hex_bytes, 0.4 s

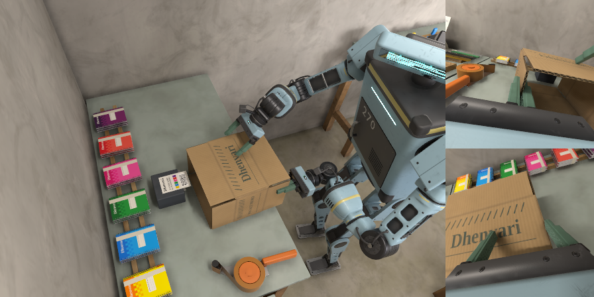R 72 1010 806, -65 70 -29, -37 3 93, 100. L 242 1072 635, -93 -1 -37, -37 1 93, 3. Base. Camera 1211, 2 79 61, 100 -3 0

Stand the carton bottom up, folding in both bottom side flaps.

6C78C450E7F5A0A7E67DE8008008007FA8007FCF83800800800
